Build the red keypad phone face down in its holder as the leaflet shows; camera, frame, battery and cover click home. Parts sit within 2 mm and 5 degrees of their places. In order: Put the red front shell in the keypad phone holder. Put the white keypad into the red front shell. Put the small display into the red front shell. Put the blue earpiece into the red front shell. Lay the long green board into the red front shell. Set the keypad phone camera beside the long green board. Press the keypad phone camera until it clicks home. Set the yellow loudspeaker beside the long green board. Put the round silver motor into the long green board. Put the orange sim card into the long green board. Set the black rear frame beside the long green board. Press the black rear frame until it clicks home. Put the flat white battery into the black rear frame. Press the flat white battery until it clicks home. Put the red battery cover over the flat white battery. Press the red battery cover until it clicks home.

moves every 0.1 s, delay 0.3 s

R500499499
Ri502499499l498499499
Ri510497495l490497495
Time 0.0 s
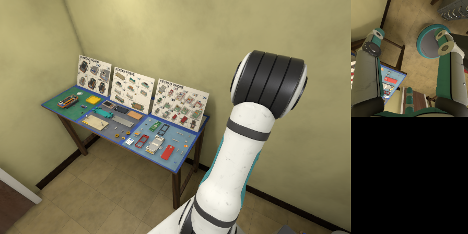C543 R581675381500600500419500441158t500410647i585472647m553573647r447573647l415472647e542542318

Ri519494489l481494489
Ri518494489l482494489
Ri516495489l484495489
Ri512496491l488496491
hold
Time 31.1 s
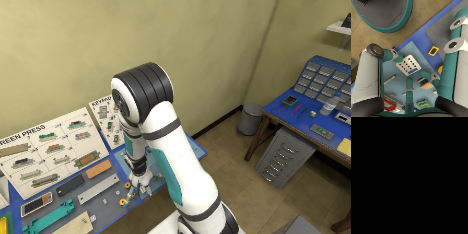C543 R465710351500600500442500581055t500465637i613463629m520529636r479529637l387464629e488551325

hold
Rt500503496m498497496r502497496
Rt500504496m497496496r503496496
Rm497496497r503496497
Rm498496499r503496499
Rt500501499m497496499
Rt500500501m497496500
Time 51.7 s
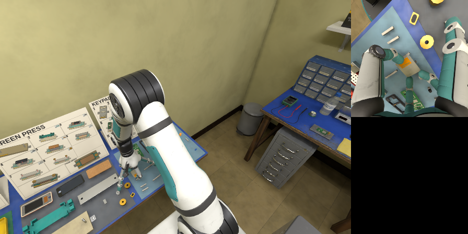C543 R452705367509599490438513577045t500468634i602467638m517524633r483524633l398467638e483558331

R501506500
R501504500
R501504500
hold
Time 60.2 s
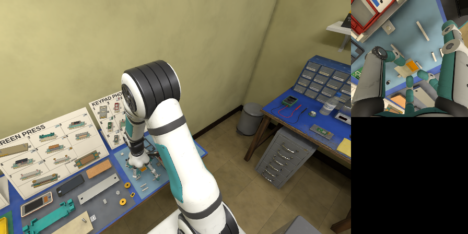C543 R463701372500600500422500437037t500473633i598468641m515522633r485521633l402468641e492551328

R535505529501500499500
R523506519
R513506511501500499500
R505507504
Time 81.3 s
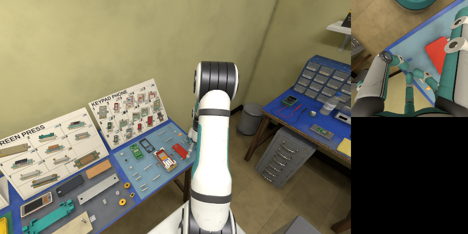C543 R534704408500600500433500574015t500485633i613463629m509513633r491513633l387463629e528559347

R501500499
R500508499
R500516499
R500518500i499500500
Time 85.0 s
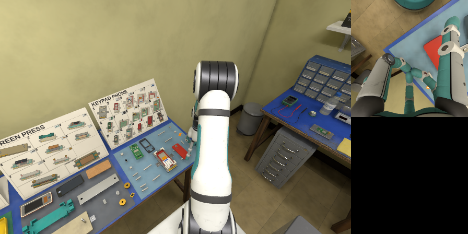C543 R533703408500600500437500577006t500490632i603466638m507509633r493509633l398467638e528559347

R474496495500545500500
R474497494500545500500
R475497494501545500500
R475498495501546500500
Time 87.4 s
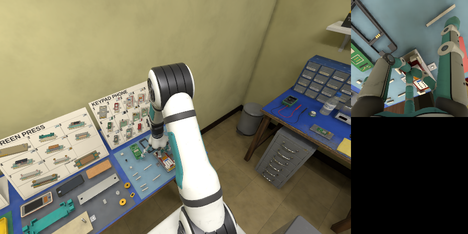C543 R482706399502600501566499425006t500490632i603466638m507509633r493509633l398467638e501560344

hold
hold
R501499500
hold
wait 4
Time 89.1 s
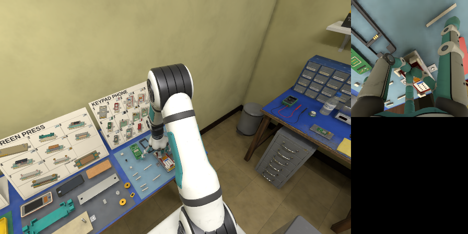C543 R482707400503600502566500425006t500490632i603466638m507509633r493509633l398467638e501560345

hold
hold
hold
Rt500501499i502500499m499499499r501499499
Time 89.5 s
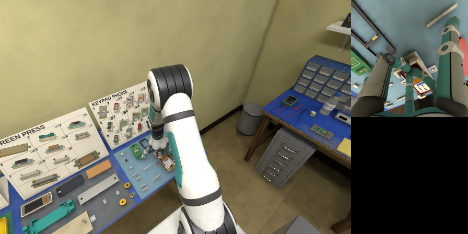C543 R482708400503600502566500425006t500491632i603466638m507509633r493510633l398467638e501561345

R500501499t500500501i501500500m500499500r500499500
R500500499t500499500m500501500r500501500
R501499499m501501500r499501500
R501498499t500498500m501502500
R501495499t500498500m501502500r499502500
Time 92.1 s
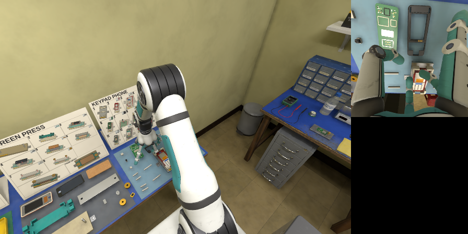C543 R466699400502600501599498488049t500467634i610465632m519526635r481526635l389464631e495559341

R484500500500479501500
R491500500500488501500
R497502500500494501500
R500503500
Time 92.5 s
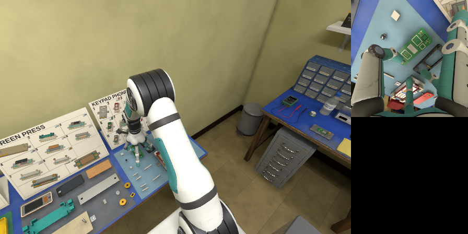C543 R452700401501600500590499545054t500465636i610465632m521528637r479528637l389464630e489563341

R501503500
hold
R501500499
hold
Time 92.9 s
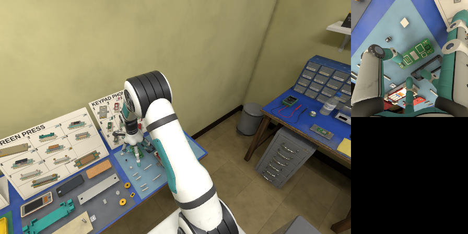C543 R450701401500600500584500555054t500465636i610465632m521528637r479528637l388464630e487564342

hold
hold
R501509500
R501518500
R501520500
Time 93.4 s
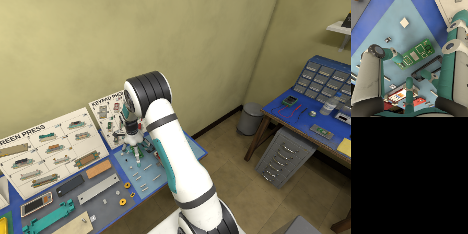C543 R450702401500600500584500555054t500465636i610465632m521528637r479528637l388464630e487564342

R501516500
R501512499
R501507500
R501504500
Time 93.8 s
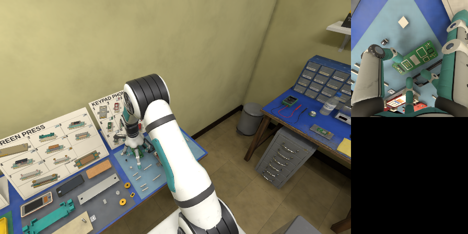C543 R449708401500600500584500555054t500465636i610465632m521528637r479528637l388464630e486568344

hold
hold
hold
hold
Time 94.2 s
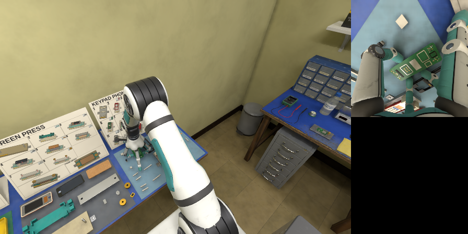C543 R450712401500600500584500555054t500465636i610465632m521528637r479528637l388464630e485571346

Rt500505497i502499498m498498496r502498496l499500499
Rt500506497m497497496r503496496
Rm497496497
Rt500498500m500500501r500500501l498499498
Rt500499500i500500499m500499500r500499500l500500499
Ri498500501l502500501
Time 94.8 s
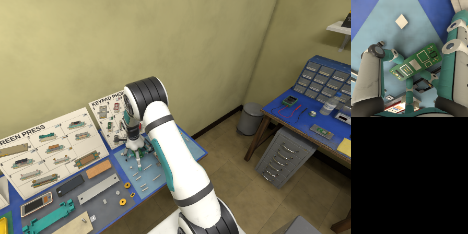C543 R449712401500600500584500555048t500469634i610464632m519527634r481527634l389464631e485571346

R501499499t500501499i498501502l503501502
R501496499t500502499i499500501m499499499r501499499l501500501
R501492500l499500499
R501489500t500501499m499498498r501498498
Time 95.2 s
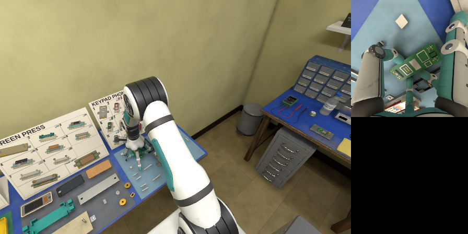C543 R449712401500600500584500555048t500468634i608465634m518526634r481526634l392465634e485571346

R501487499t500501499i499500500l499500499
R501486499t500501500i506498494m498497500r502497500l493498493
R501486500t500502500m498497501r502497501
R501488500m498497501r502497501l494498495
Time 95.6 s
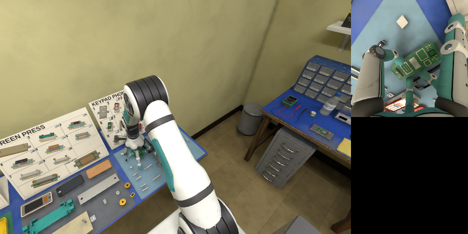C543 R450709401500600500584500555045t500470633i607465635m518525632r482525633l394466636e485569345

R501491500t500503500m497496500r503496500
Rt500505500m497496500r503496500
Rt500505500m497496500r503496500
Rt500504500m497496500r503496500
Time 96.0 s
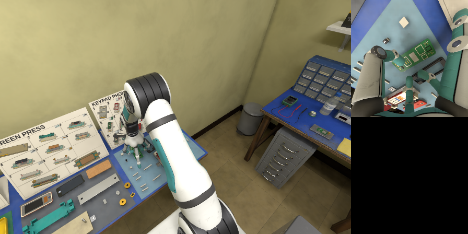C543 R450704401500600500584500555039t500472632i612464630m516522633r484522633l388464629e487566343

Rt500504500m497496500r503496500
Rt500504500m497496500r503496500
Rt500504500m497496500r503496500
Rt500504500m497496500r503496500
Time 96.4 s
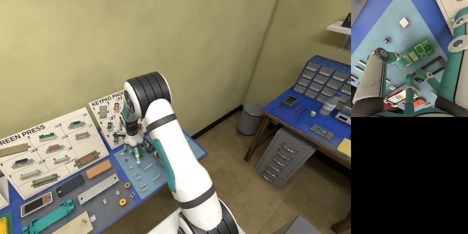C543 R450703401500600500584500555028t500477632i612463629m513517633r487517633l387463629e487565342

Rt500504501m497496500r503496500
Rt500505500m497496499r503496499
Rt500505500m497496500r503496500
Rt500505500m497496500r503496500
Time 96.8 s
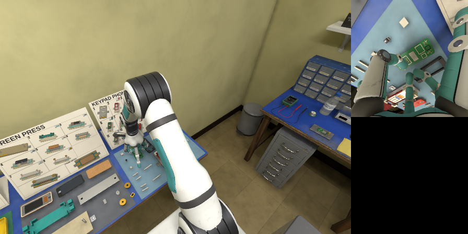C543 R450703401500600500584500555017t500482632i612463629m509513633r491513633l387463629e487565342

Rt500505500m497496500r503496500
Rt500505500m495495501r505495501
Rt500497500m502504499r498504499
R501500499500501500500t500491500m504508498r496508498
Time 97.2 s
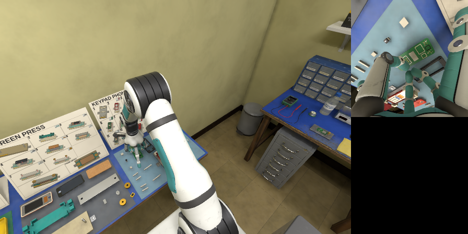C543 R450703401500600500584500555006t500488633i612463629m507508633r493508634l387463629e487565342

R501501499500502500500t500488500m507512500r494511498
R500502499t500488500m507511500r493511500
R500502500t500489500m507510500r493510500
R500502500t500489500m506509499r493510500
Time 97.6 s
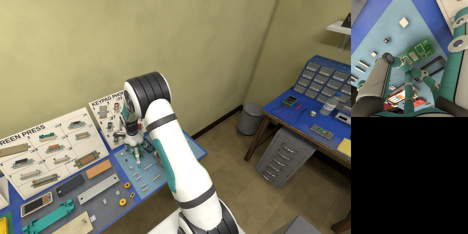C543 R450703401500600500584500554009t500487633i612463629m508509633r492509633l387463629e487565342

R501501499t500489504m507509503r493510504
R501501499t500493503m505507504
R500501499
R500501500
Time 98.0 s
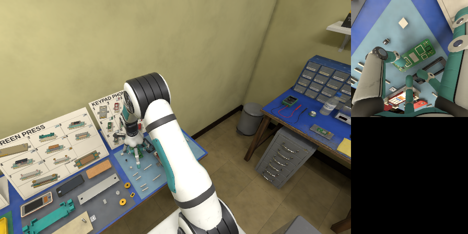C543 R449704401500600500585500553038t500472633i612463629m516521633r484521633l387463629e486566343

R501501500
hold
R501500499
R501500499
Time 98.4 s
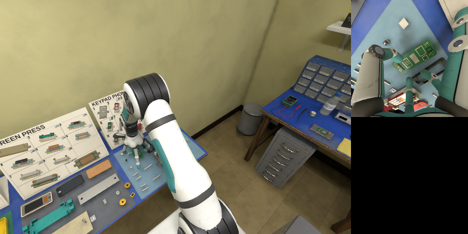C543 R449705401500600500585500553053t500466636i612463629m521528637r479528637l387463629e486567343

hold
hold
hold
R500504500
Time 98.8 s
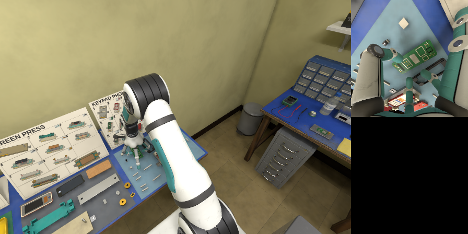C543 R449706401500600500585500553054t500465636i612463629m521528637r479528637l387463629e486567343

R500508499
R501510499
R501509500
R501507500
R501505499
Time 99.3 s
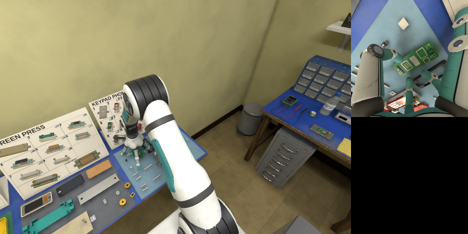C543 R449708401500600500585500553054t500465636i612463629m521528637r479528637l387463629e485568344

hold
R501500500
hold
hold
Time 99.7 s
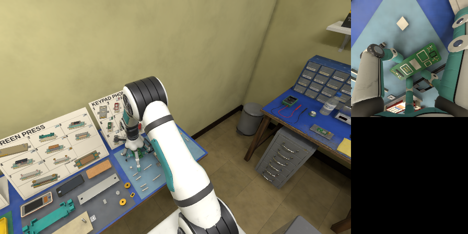C543 R449711401500600500585500553054t500465636i612463629m521528637r479528637l387463629e484570345

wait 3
R501500499i500501501
hold
Rt500499501
R501499500t500503497m498498496r502498496
Rt500505497i500500499m497497496r503497496
Rt500504497m497497497r503496497
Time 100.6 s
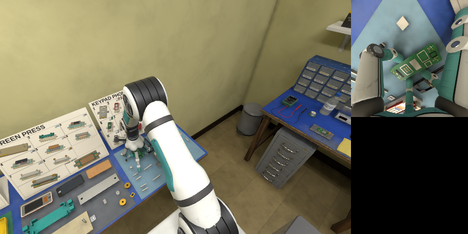C543 R449712401500600500585500553054t500466636i613463629m521528637r479528637l387463629e484570346

Rm498496499r503496499
Rt500498502m498497499r499501500
Rm500499499r500499499
Rt500500501i502499498m499499499r501498499l502501502
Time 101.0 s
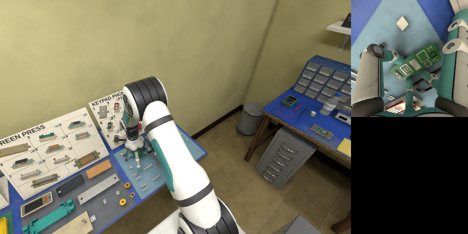C543 R449712401500600500585500553047t500469633i611464631m518526633r482526633l387463629e484570346

Ri500499500l504501504
Rt500503498i499500501l505501505
R501498499i499500501m499498500l505501504
R501496500i498501501r501498499
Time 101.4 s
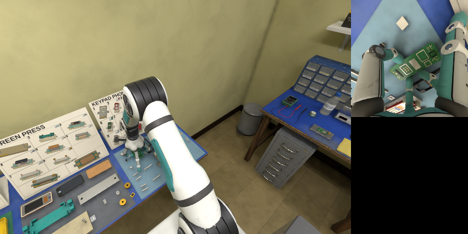C543 R449712401500600500585500553046t500467635i609465633m517524633r482524633l387464629e484570346

R501494500l503501502
R501491500t500501498i499501501r501497499l504501503
R501488499i495502503l504502503
R501486499l504502503
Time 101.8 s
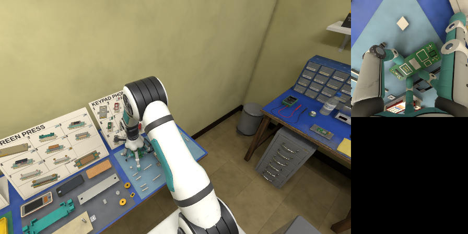C543 R449711401500600500585500553044t500469634i607465635m517524633r483524633l393465634e484570345

R501484500t500502499i497501502l503501502
R501486500i499500501
R501490500
R501495500
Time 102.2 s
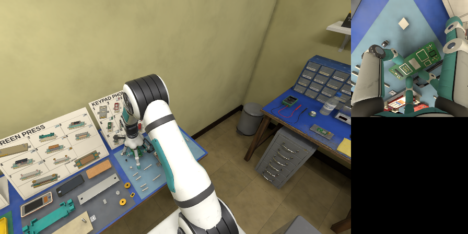C543 R449706401500600500585500553043t500468633i602467638m517523633r483523633l397467638e486567344

hold
hold
R511497496500499500500
R523495493500498500500
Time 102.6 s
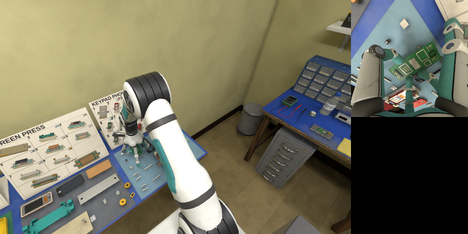C543 R449702401500600500585500553043t500468633i601467639m517523633r483523633l399467638e487565342

R541494489500497501500
R555495485500496501500
R562497482500496501500
R562499482500496500500
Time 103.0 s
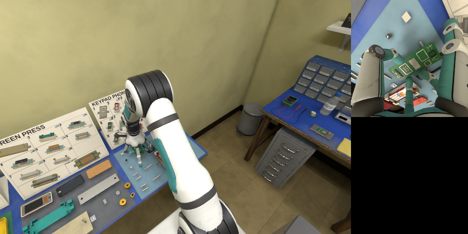C543 R454702399500600500584500554043t500468633i601467639m517523633r483523633l399467638e489563341

R555502484500497500500
R545505487500497500500
R531507491m501498500r500497499
R517506495
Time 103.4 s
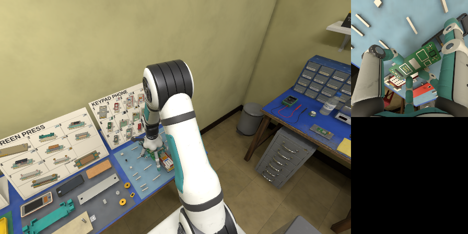C543 R478700392498600500580501559043t500468633i601467639m517523633r483523633l399467638e501554338

R507506498
R503506499
R501503499
hold
